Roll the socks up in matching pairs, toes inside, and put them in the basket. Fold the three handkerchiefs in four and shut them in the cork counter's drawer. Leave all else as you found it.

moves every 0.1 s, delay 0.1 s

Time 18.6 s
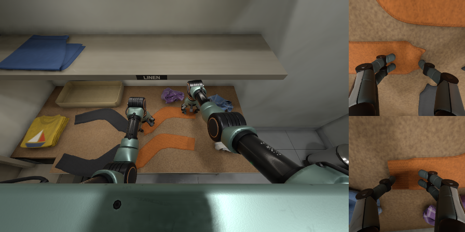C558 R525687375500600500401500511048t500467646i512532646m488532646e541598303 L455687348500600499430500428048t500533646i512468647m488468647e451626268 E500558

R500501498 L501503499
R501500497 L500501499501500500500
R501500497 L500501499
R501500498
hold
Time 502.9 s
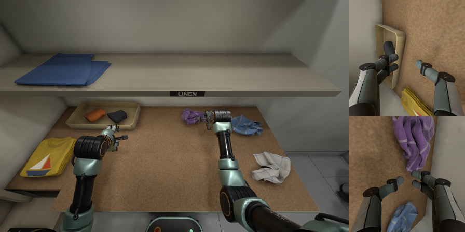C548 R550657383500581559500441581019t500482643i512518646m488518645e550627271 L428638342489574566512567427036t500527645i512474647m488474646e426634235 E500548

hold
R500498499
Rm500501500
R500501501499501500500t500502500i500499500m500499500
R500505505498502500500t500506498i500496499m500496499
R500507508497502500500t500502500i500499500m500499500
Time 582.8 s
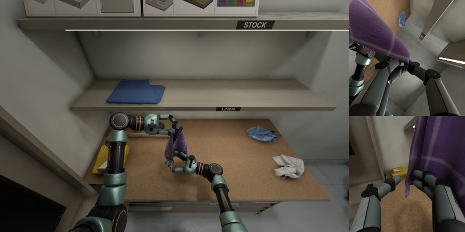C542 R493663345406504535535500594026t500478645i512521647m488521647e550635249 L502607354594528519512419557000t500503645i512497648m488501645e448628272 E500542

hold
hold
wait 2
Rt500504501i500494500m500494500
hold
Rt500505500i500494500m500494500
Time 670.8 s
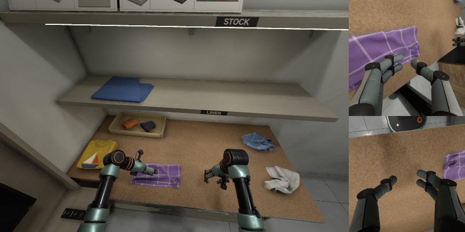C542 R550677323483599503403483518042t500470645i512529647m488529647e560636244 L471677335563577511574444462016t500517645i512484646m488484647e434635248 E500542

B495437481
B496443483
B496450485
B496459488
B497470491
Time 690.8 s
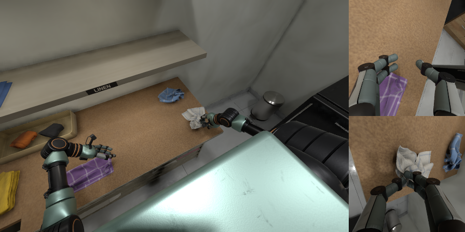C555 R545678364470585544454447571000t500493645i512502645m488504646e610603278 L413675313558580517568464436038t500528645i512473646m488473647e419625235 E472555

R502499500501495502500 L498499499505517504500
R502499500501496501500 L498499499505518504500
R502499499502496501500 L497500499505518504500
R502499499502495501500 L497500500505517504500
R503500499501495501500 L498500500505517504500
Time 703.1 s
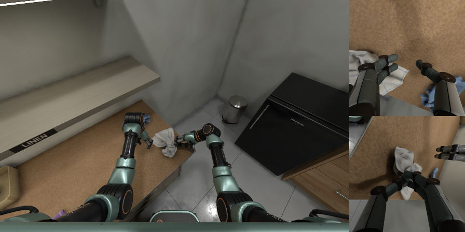C550 R503680348430571511430429510000t500493645i512501645m488504646e547630263 L455680349501600499406502534038t500528645i512473646m488473647e451627270 E500550

L511508511500505500500
L511507511501505500500
L510507511501505500500
L511507511500505500500
L511507511500505500500
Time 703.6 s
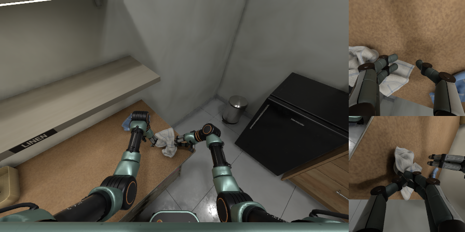C550 R503680348430571511430429510000t500493645i512501645m488504646e547630262 L460684354501600499409502542038t500528645i512473646m488473647e453624274 E500550

L511507511501505500500
L510507510501504500500
L511507511500504500500
L510507510500505499500
L507507507
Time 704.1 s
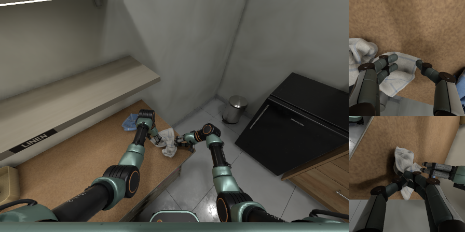C550 R503680348430571511430429510000t500493645i512501645m488504646e547630262 L465689360501600499413502549038t500528645i512473646m488473647e455620282 E500550

L503507502
L501506500
L501506500
L501506500
L501506500
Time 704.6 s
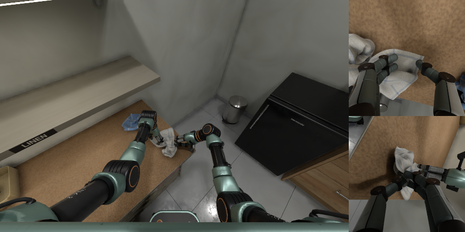C550 R503680348430571511430429510000t500493645i512501645m488504646e547630262 L467693362502600499414502551038t500528645i512473646m488473647e455617285 E500550

L501506500
L500505499
L500503499
L500503499
hold
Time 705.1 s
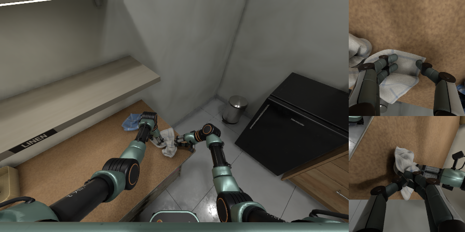C550 R503680348430571511430429510000t500493645i512501645m488504646e547630262 L467696362502600499414502551037t500528645i512473646m488473647e454616287 E500550

L500501499500500500500
Lt500501501
hold
L501501498t500498501i500504500m500504500
Lt500496500m500505500
Lt500496500i500504500m500505500
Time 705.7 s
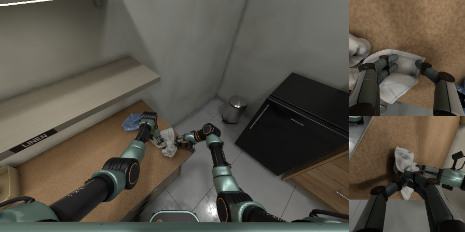C550 R503680348430571511430429510000t500493645i512501645m488504646e547630263 L467696363501600500414501551035t500526645i512475646m488475647e455616287 E500550

Lt500495500i500504500m500505500
Lt500495500i500504500m500505500
Lt500495500i500504500m500505500
Lt500495500i500504500m500505500
Lt500495500i500504500m500505500
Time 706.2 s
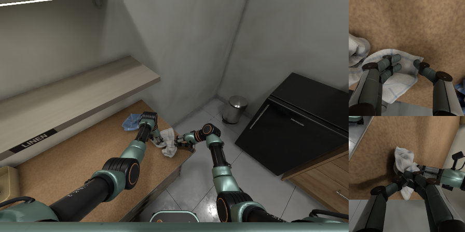C550 R503680348430571511430429510000t500493645i512501645m488504646e547630263 L467696363501600500414501551023t500522646i512481646m488483647e455616287 E500550

Lt500494500i500504500m500505500
Lt500494500i500504501m500505500
Lt500500499i500504501m500505500
Li500505500m500505500
Li500506500m500505500
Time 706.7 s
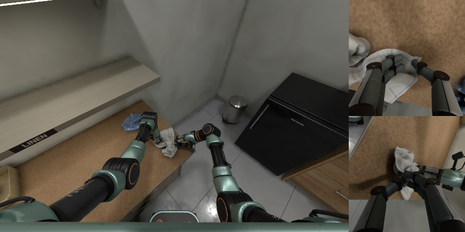C550 R503680348430571511430429510000t500493645i512501645m488504646e547630262 L467696363501600500414501551014t500520645i512487647m488490647e455616287 E500550

Li500506500m500505500
Li500506500m500505500
Lt500501501i500506500m500506500
Li500506500m500506500
Li500506499
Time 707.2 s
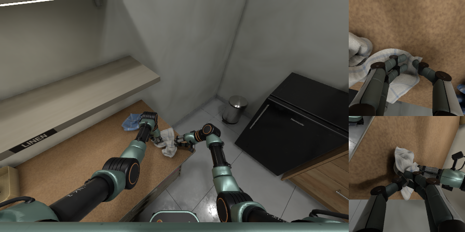C550 R503680348430571511430429510000t500493645i512501645m488504646e547630263 L468696363502600499414502551008t500520645i512493647m488497647e454616287 E500550

Li500507499
Lt500495499i500505498m500505498
Lt500485495i500510495m500512494
Lt500477489i500516491m500518490
Lt500477489i500516491m500516490
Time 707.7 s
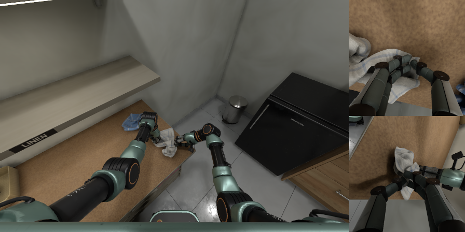C550 R503680348430571511430429510000t500493645i512501645m488504646e547630262 L467696363501600499414502551000t500515644i512501645m488503645e455616287 E500550

L501500497
L501500497
hold
L501500497
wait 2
L501500498
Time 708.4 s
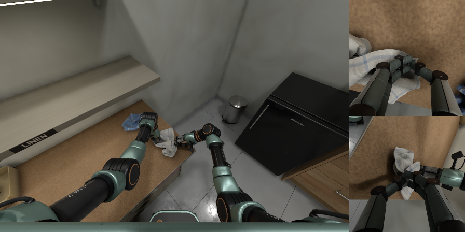C550 R503680348430571511430429510000t500493645i512501645m488504646e547630262 L468696362501600499414502551000t500513644i512503644m488503645e455616287 E500550

hold
L502500497
hold
hold
hold
L501499498
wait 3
L500498498
hold
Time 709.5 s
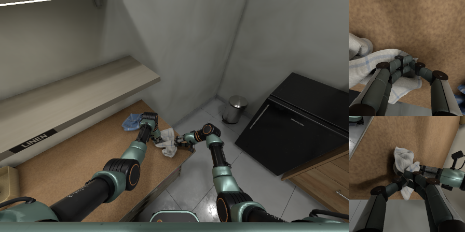C550 R503680348430571511430429510000t500493645i512501645m488504646e547630262 L468696362502600499414502551000t500512643i512503644m488503645e455617286 E500550

L500498499
hold
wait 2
R503496496 L501492493499497497500
R506492493 L502486486498493495500
R508491491 L502484482498492494500
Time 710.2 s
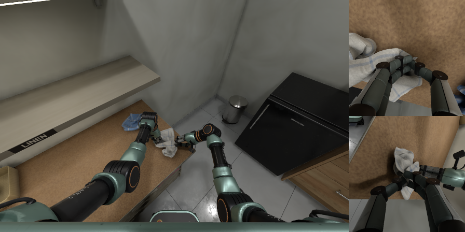C550 R504679347430571511430429510000t500493645i512501645m488504646e547630261 L469694360504600498412505548000t500512643i512503644m488503645e455617285 E500550

R508491492 L502484482498492493500
R508491492 L502484482498491493500
R508491493 L502484483498491493500
R508492492 L502485483498492493500
R508492492 L502484483497492493500
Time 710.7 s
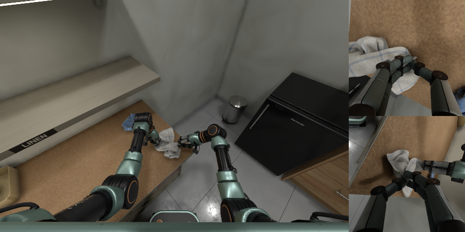C550 R509675343430571511430429510000t500493645i512501645m488504646e550632257 L470685351518598497407518532000t500512643i512503644m488503645e454625273 E500550

R508491492 L503484483497491493500
R508491492 L503485484498491493500
R508491492 L502485483498492493500
R508492492 L502484483497492493500
R507492492 L502485483497492493500
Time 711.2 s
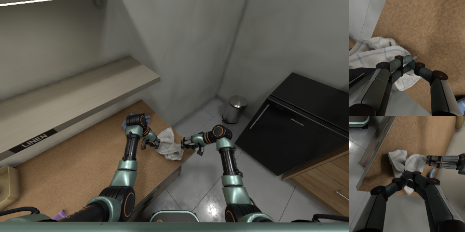C550 R513670339430571511430429510000t500493645i512501645m488504646e553633253 L472677342531595496406531517000t500512643i512503644m488504645e451629265 E500550

R507491492 L502485482498492493500
R507490486 L502485480499493493500
R505490480 L503486478499495493500
R503490476500499501500 L503487476500497493500
R503489476 L502487476500497493500
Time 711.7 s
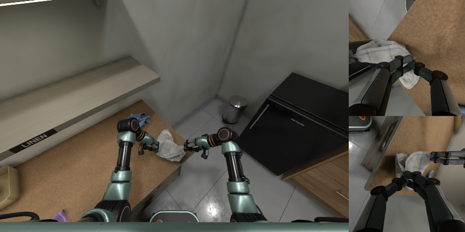C550 R516666332430571511430429510000t500493645i512501645m488504646e556634246 L473670332543590498410543506000t500512643i512503644m488504644e449632255 E500550

R504489477 L502488477500497493500
R504489477500499500500 L502488477500497493500
R504490477 L502488477500497494500
R503490477 L503487477500496494500
R503489477500499501500 L503487476500496493500
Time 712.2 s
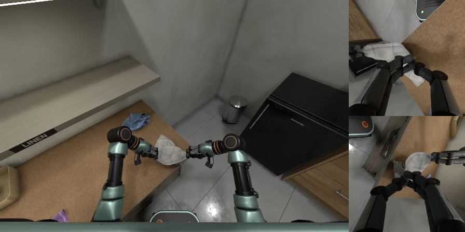C550 R518661321430570510430429510000t500493645i512501645m488504646e558634238 L474664322552586501414552502000t500512643i512503644m488504644e446634245 E500550

R504489477 L502488476500497493500
R504490477 L502488477500497493500
R503490477500499500500 L503487477500497493500
R503490477 L502487477500497494500
R504489477500499501500 L502487477500497494500
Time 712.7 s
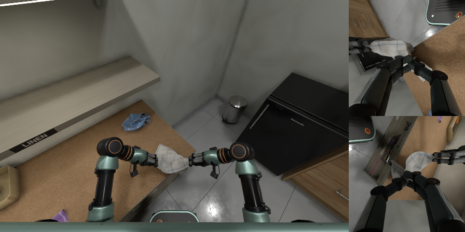C550 R520656310429570509430429509000t500493645i512501645m488504646e562633228 L476657310562579505421562497000t500512643i512503644m488504644e441634232 E500550

R504489477500499501500 L502488477500496493500
R504489477 L503488476500496493500
R503490477500499500500 L502488476500497493500
R503490478 L502488478500497494500
R502494486 L502492486500498496500
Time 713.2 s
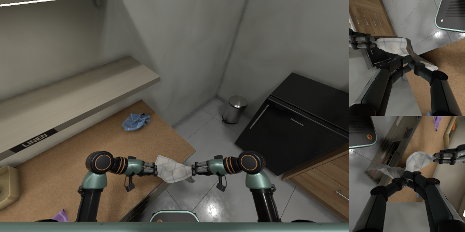C550 R521651298429570508431428508000t500493645i512501645m488504646e569631218 L477651298570571509429570492000t500512643i512503644m488504644e433631218 E500550

hold
hold
hold
hold
hold
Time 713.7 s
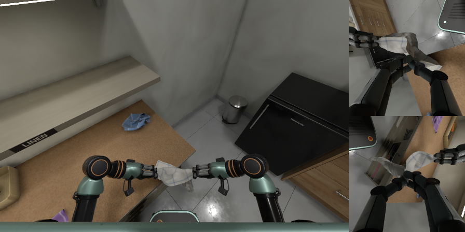C550 R522650296429570508431428508000t500493645i512501645m488504646e572629215 L478650296571570510431572491000t500512643i512503644m488504644e430630214 E500550

hold
R501500499
hold
hold
R500499500
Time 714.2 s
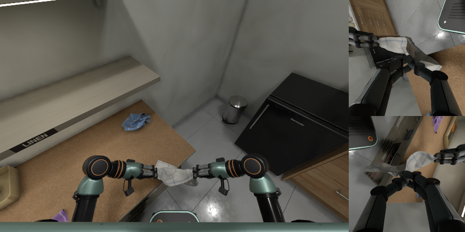C550 R522650296429570508431428508000t500493645i512501645m488504646e572629215 L478650296571570510431572491000t500512643i512503644m488504644e430630214 E500550

hold
L499499499
R500495499e501495500 L500495499e498495500
R500487499e501488500 L500487499e500488500
R500480499e501481500 L500480499e500481501
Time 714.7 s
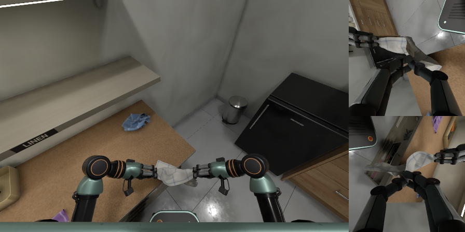C550 R522649296429570508431428508000t500493645i512501645m488504646e573630215 L478649296571569510431572491000t500512643i512503644m488504644e430630214 E500550

R500474499e501479501 L500474499e499479502
R500473500e502479502 L500473499e499479502
R500476500e501479501 L500476500e499479501
R500479499e500478500 L500479500e499479500
R500479499e500478499 L500479499e499479500
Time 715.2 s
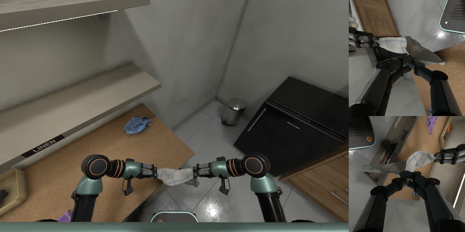C550 R522648296429570508431428508000t500493645i512501645m488504646e573631216 L478648296571569510431572491000t500512643i512503644m488504644e430631215 E500550

R500478499e500479500 L500478499e499479500
R500479499e500479500 L500479499e500479500
R500479499e500478500 L500479499e500478500
R500481500e499479499 L500481499e500478499
R500486500e498480498 L500486499e501479498
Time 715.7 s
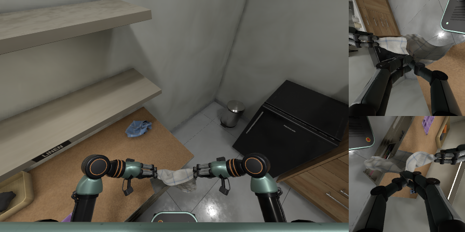C550 R522648296429570508431428508000t500493645i512501645m488504646e573629215 L478648296571570510431572491000t500512643i512503644m488504644e430630215 E500550

R499493499
hold
hold
L500498500
hold
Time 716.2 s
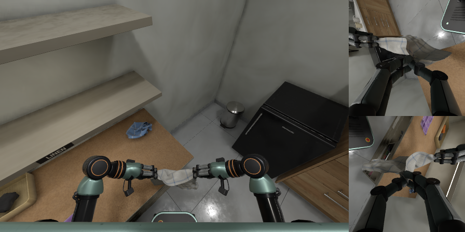C550 R522650296429570508431428508000t500493645i512501645m488504646e572629215 L478650296571570510431572491000t500512643i512503644m488504644e430630214 E500550

hold
B499501504
B497502513
R500499499 B495504525
B493506537
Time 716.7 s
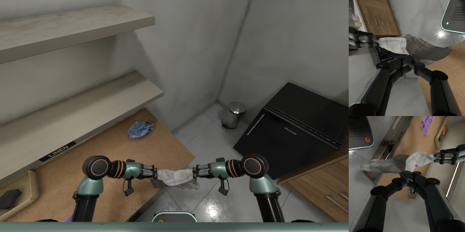C550 R522650296429570508431428508000t500493645i512501645m488504646e572629214 L478650296571570509431572491000t500512643i512503644m488504644e430630215 E500550

B490508548
B488509558
B486510566
B485511573
B484512578
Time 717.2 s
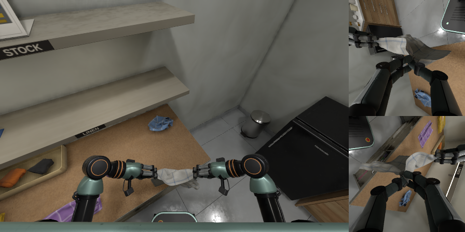C550 R522650296429570508431428508000t500493645i512501645m488504646e573629213 L478650296571570509431572491000t500512643i512503644m488504644e431630216 E500550

B483512580
B483512580
B483512578
B485511575
B486510569
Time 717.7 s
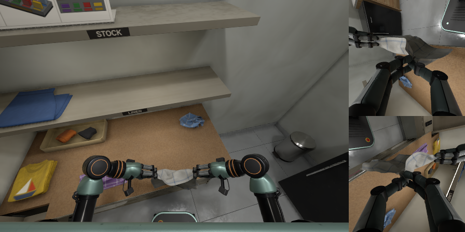C550 R522650296429570508431428508000t500493645i512501645m488504646e573629215 L478650296571569510431572491000t500512643i512503644m488504644e431630214 E500550

Lm500514492 B487509563
B489508553
B491507542
B494505532
B496503519
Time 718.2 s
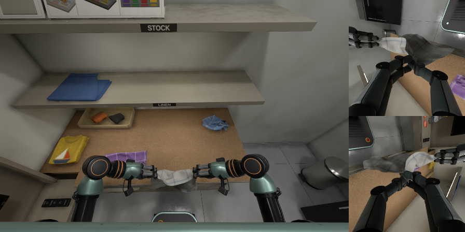C550 R522650296429570508431428508000t500493645i512501645m488504646e573629215 L478650296571569510431572491000t500512643i512503644m488505644e431630216 E500550

B499501509
hold
hold
Ri500485492
hold
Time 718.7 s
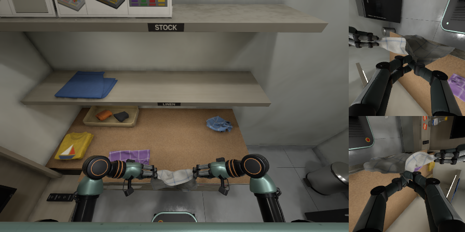C550 R522650296429570508431428508000t500493645i512501645m488504646e572629215 L478650296571570510431572491000t500512643i512503644m488505644e430630214 E500550

hold
hold
hold
hold
hold
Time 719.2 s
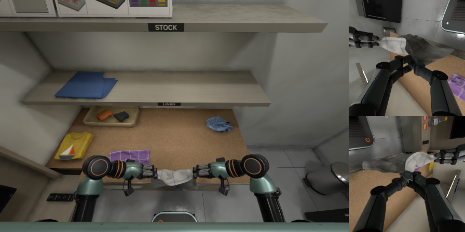C550 R522650296429570508431428508000t500493645i512501645m488504646e573629215 L478650296571569510431572491000t500512643i512503644m488505644e430630214 E500550

hold
hold
hold
hold
hold
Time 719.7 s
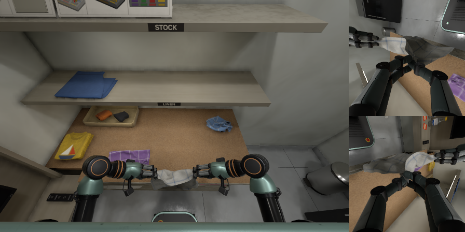C550 R522650296429570508431428508000t500493645i512501645m488504646e573629215 L478650296571570510431572491000t500512643i512503644m488505644e430630214 E500550

hold
hold
hold
hold
hold
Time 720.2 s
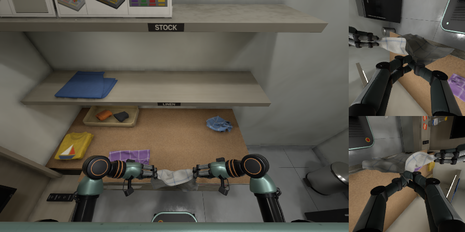C550 R522650296429570508431428508000t500493645i512501645m488504646e573629215 L478650296571570510431572491000t500512643i512503644m488505644e430630214 E500550

hold
hold
hold
hold
hold
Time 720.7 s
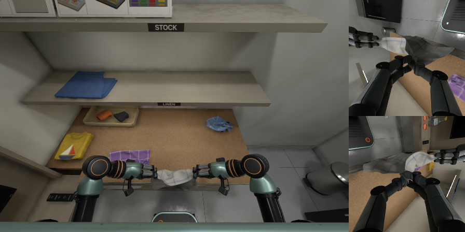C550 R522650296429570508431428508000t500493645i512501645m488504646e573629215 L478650296571570510431572491000t500512643i512503644m488505644e430630214 E500550

hold
hold
hold
hold
hold
